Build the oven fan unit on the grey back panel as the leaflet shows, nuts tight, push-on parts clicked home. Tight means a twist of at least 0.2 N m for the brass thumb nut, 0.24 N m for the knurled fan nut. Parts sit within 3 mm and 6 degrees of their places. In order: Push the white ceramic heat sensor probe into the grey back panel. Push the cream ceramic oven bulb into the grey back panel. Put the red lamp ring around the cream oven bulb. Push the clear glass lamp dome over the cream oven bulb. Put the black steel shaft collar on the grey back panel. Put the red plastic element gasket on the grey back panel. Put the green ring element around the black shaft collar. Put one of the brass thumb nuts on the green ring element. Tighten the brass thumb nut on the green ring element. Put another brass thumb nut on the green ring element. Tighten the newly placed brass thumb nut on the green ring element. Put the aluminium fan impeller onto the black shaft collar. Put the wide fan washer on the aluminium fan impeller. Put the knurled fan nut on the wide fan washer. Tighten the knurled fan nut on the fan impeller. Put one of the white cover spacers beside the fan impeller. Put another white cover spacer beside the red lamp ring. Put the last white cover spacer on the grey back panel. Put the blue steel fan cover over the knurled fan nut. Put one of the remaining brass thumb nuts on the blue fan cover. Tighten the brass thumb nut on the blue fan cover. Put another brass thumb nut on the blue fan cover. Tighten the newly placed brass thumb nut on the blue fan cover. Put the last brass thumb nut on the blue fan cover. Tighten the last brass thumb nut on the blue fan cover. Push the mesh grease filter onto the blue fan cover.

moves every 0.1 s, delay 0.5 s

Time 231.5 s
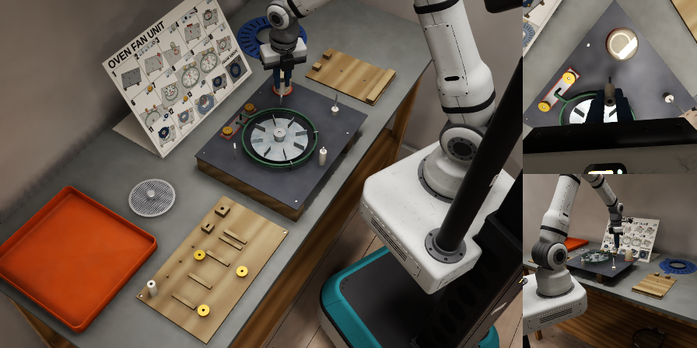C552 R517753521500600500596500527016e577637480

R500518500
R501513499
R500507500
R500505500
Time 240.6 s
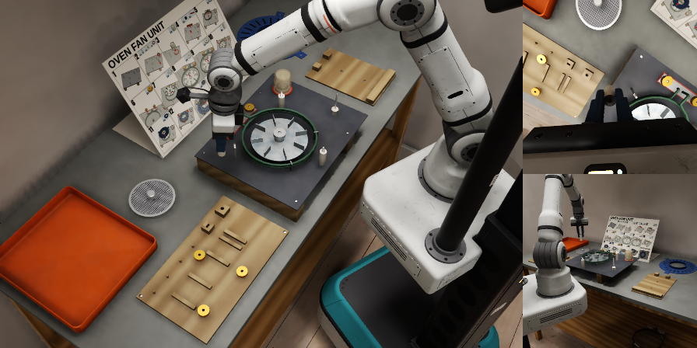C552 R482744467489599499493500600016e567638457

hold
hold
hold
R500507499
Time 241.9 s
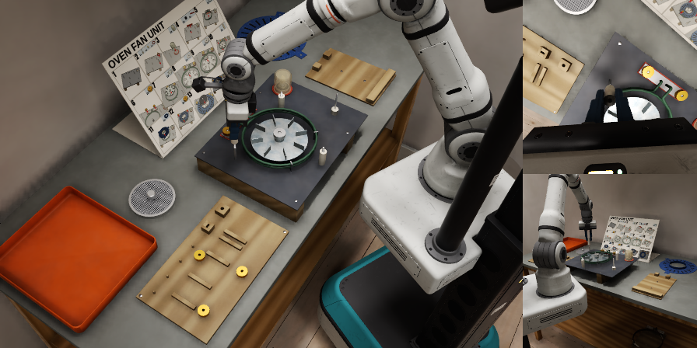C552 R486751475490600499492500600016e566639462

R500514500
R500517500
R500520500
R500522500
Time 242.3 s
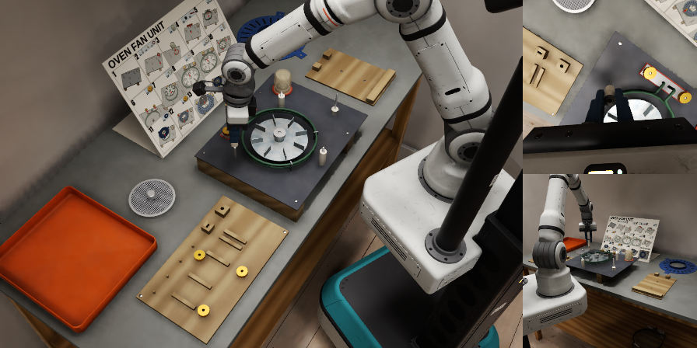C552 R485754475490600499492500600016e565639462

R500519500
R500513500
R500507500
R500505500
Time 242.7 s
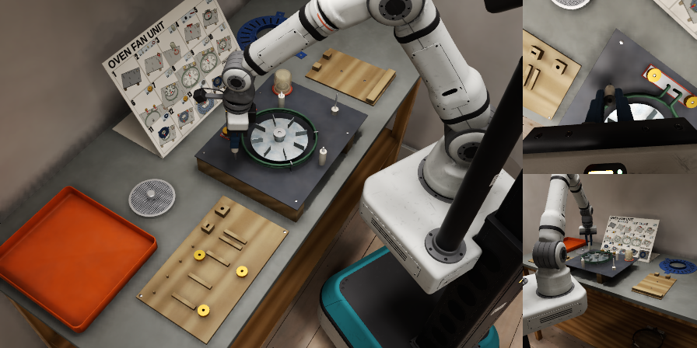C552 R485760475490600499492500600016e562642463

hold
hold
hold
R500500500500500500512
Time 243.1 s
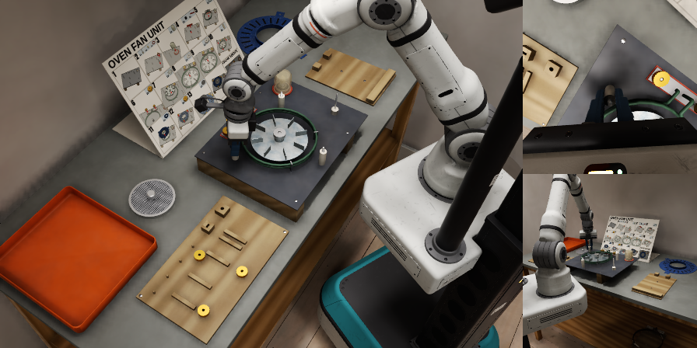C552 R485766475490600499492500600016e558644463

hold
hold
hold
hold
hold
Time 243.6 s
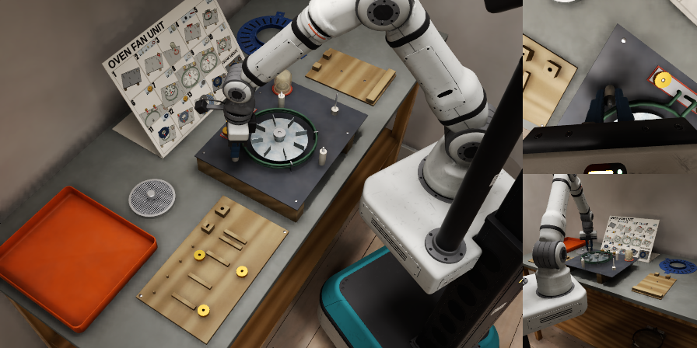C552 R485767475490600499492500600016e558644463

R501488500
R501477501
R502467507
R503468517500500500492
R505474533
R509483547500500499500
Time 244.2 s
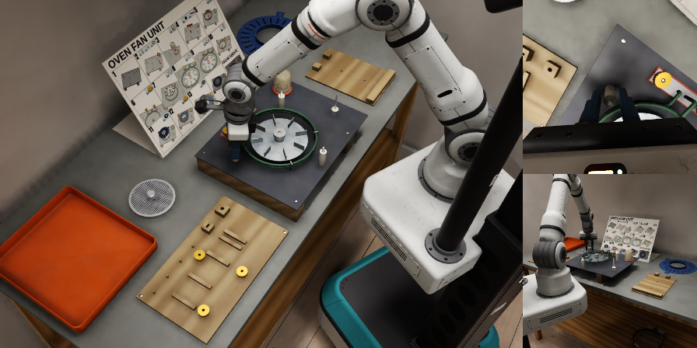C552 R485766475490600499492500600028e559644463

R512493556
R512500559500500498500
R511506559
R511509558501501498500
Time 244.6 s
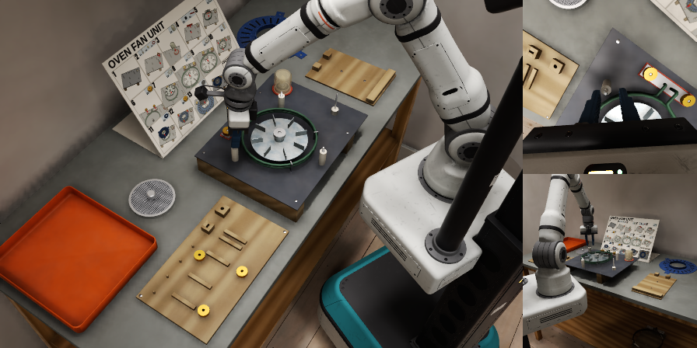C552 R486755479490599499492500600028e566639465

R511511558
R512512558501500498500
R512514558
R511515558501500498500
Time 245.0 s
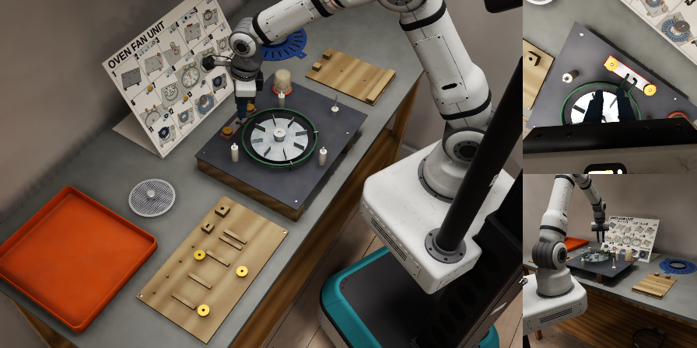C552 R491752501492600499492501600020e567641475

R511516557
R511516557501500498500
R512517557
R511517557
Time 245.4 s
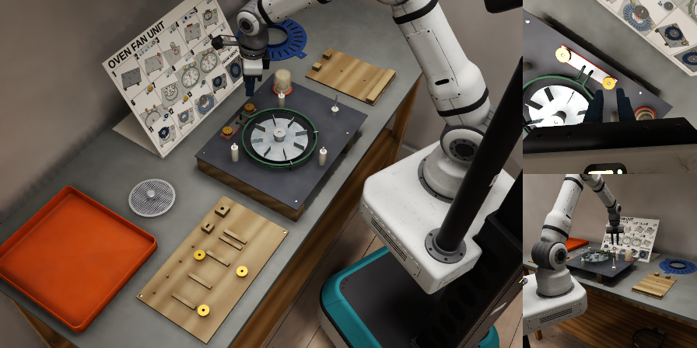C552 R497757527494600499493500600020e565646486

R511518556500501499500
R511518556501501498500
R511519556
R511518556501500499500
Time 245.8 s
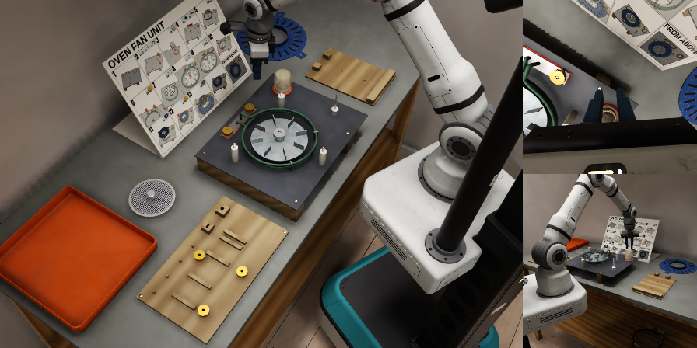C552 R502764550496600500493500600020e564655500

R511519556500500499500
R511519556
R510518551501500499500
R509514545
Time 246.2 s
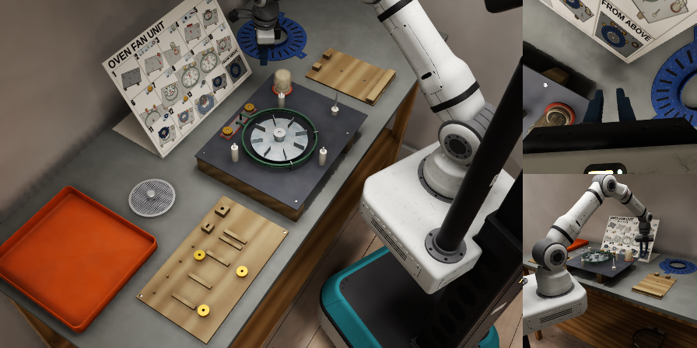C552 R506770570498600500493500600020e563667513

R506510534
R504507524
R502504512
R501501504
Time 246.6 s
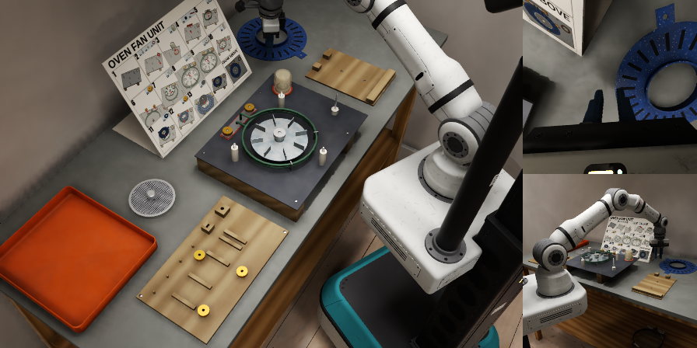C552 R511778592500600499493501600020e564684526

hold
hold
hold
R500507499
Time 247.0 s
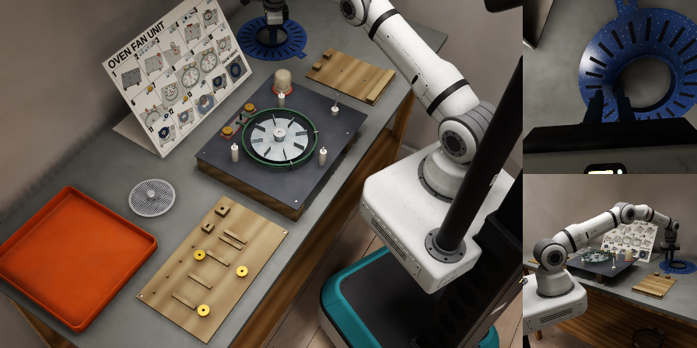C552 R514782605500600500493500600020e565696532

R500514499
R500518499
R499515499
R499508499
hold
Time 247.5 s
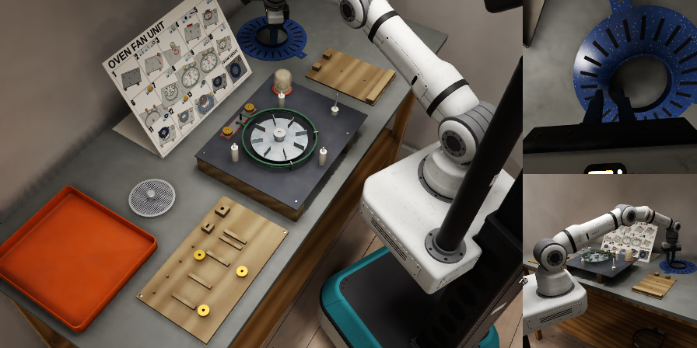C552 R514782605500600500493500600020e565696532

hold
R501500500500500500480
hold
hold
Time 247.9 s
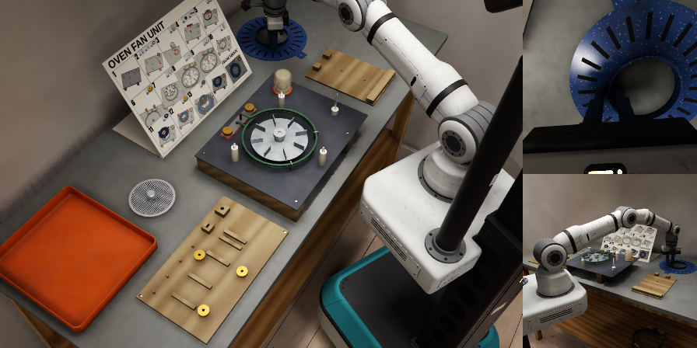C552 R514789605500600500493500600020e564700532

hold
hold
hold
hold
hold
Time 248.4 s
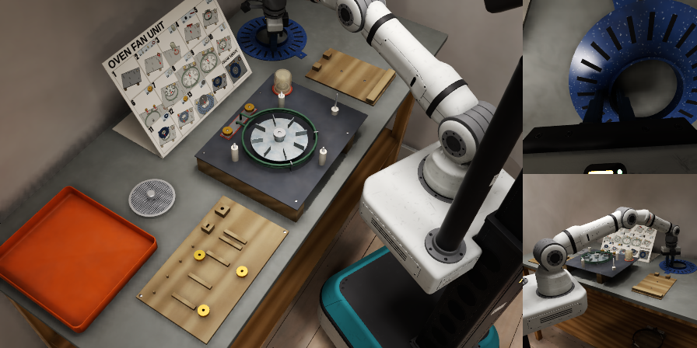C552 R514789605500600500493500600012e564699532

R505489498
R510477496
R518461490
R523453482
R525450472501499500500
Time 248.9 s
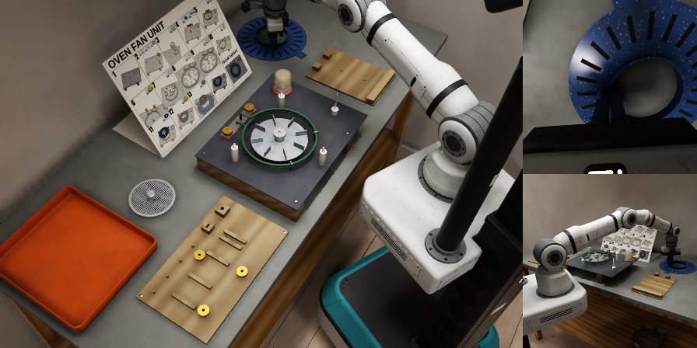C552 R514789605500600500493500600003e564699532

R525454464500498500500
R522460457500497500500
R520464452
R517469447500498499500
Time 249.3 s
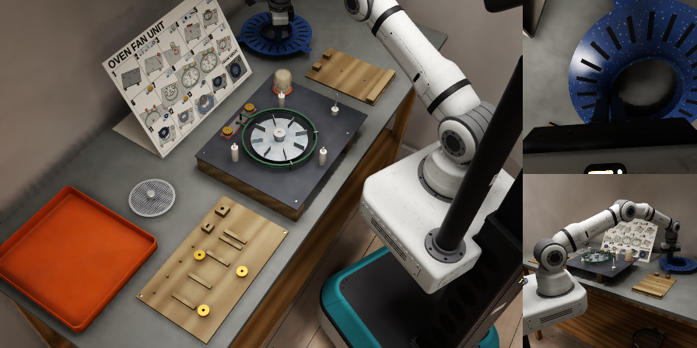C552 R521775599500600500493500600003e568684529

R515473444500497499500
R512478443
R510480442500498500500
R508483440500498500500
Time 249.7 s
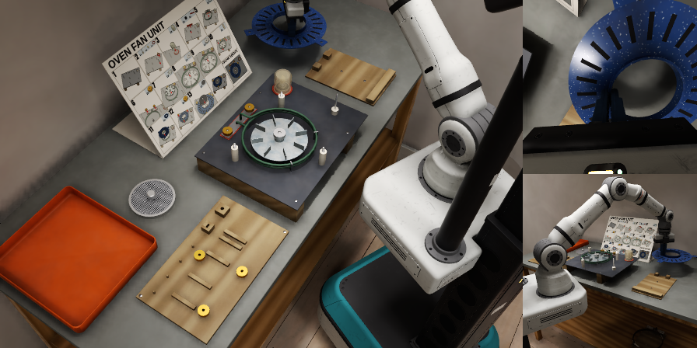C552 R528761585499600500490500600003e576660516

R506485439501497500500
R504488439501497500500
R502490438500497500500
R500493438
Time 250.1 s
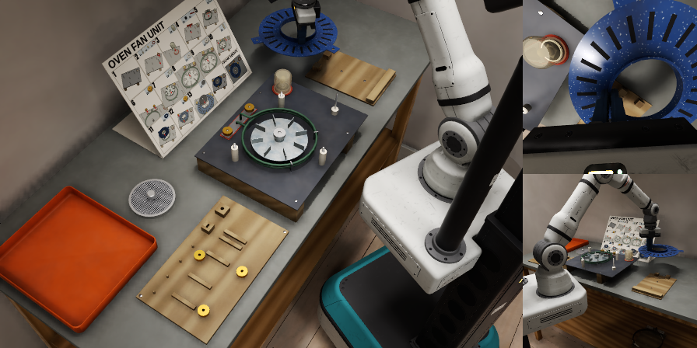C552 R533751559500600500487500599003e582644500

R499495438500498500500
R496497438500498500500
R494499438500497500500
R491501439
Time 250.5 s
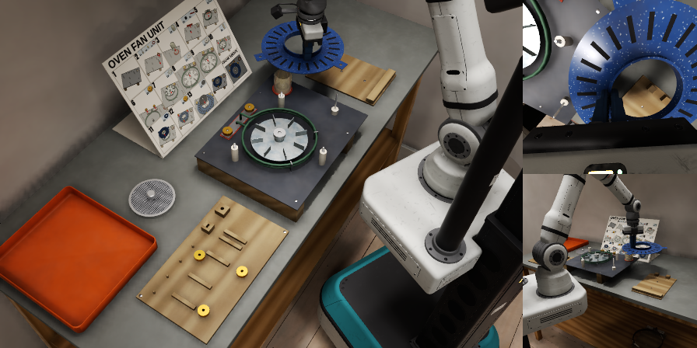C552 R534748538500600500484500599003e587634484

R489503439500497500500
R486505440
R482507442500497501500
R478510449
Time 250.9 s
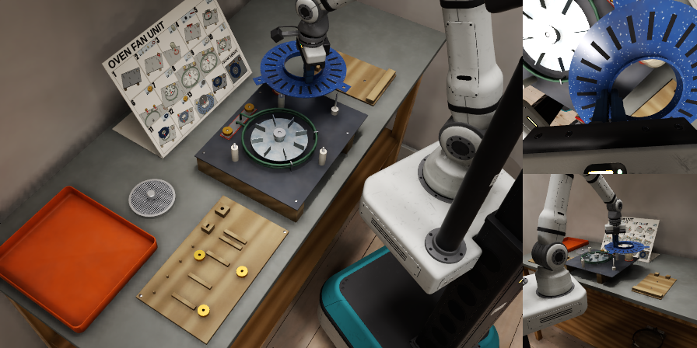C552 R533747513500600500481500598003e591629471

R476511457500498501500
R478510470500499500500
R482508481
R489504491
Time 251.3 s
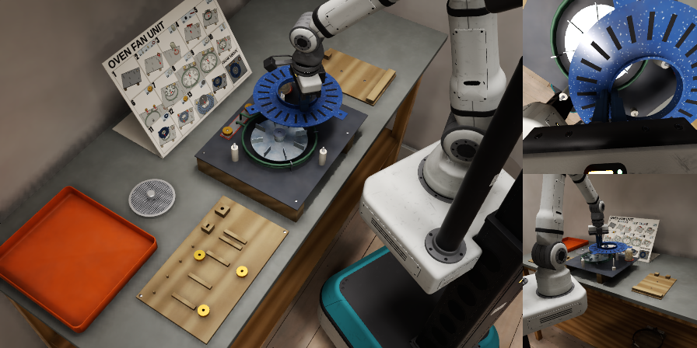C552 R526749487500600500477500597003e591628463

hold
hold
hold
hold
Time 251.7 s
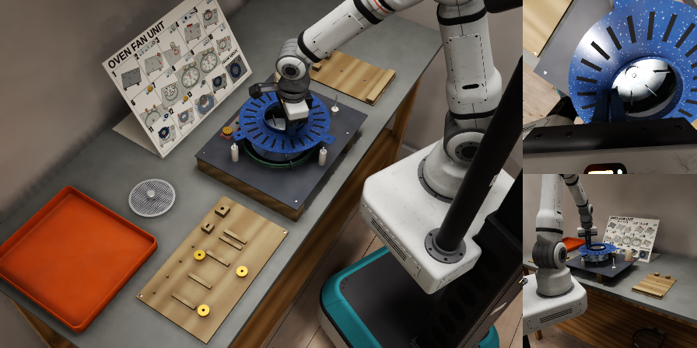C552 R519753477501600500476500597003e584630461

R500502501
R500505501501499501500
R500506501
R500504500
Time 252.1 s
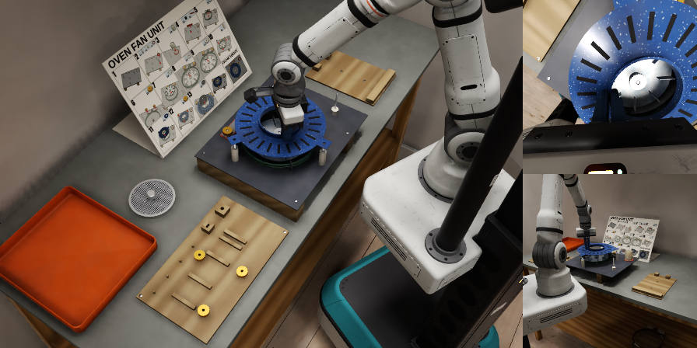C552 R518754476500600499476501597003e583630460

R501503500
R501504500
R500505500
R500505500
R500505500501500500500
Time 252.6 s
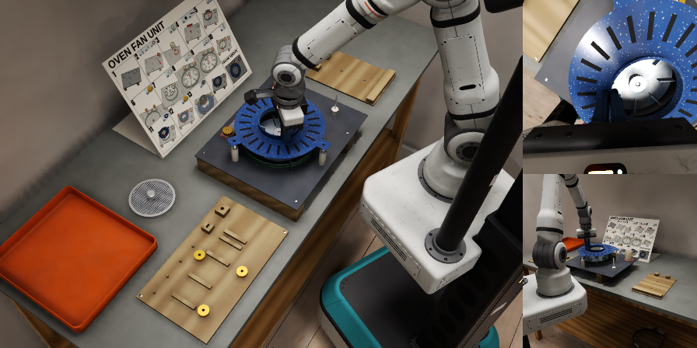C552 R518756476500600500475500597003e581631461

R501505500
R500504500
R500503500
R500501500
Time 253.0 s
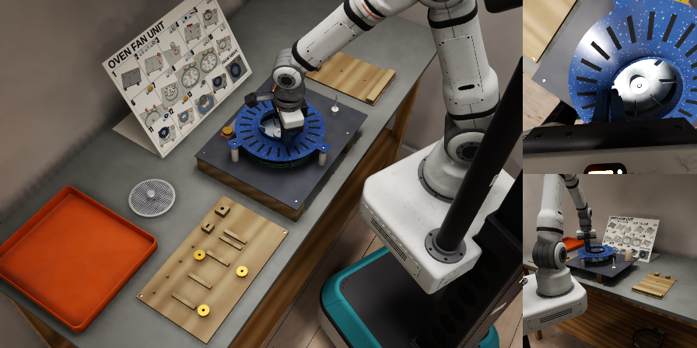C552 R518758476500600500475500597003e580632461

hold
hold
R500500500500500500515
hold
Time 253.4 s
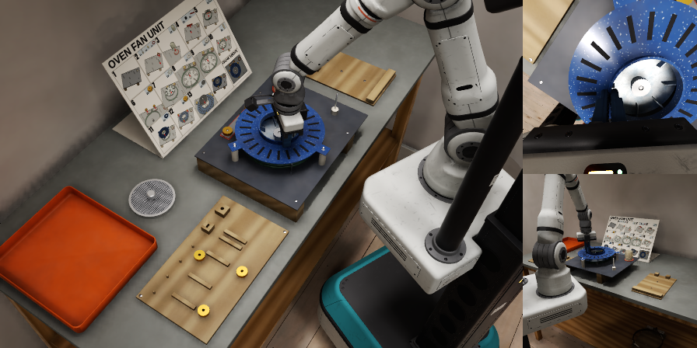C552 R518761476500600500475500597003e578632462

hold
hold
hold
hold
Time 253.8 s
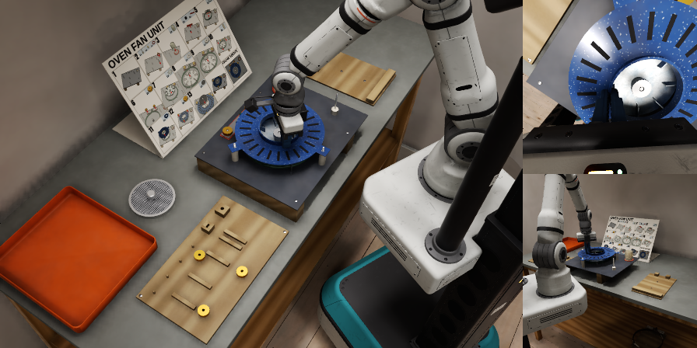C552 R518761476500600500475500597003e578632462

R500490500
R498481497500500500520
R491478488500501500500
R483483477
R473491466500503500500
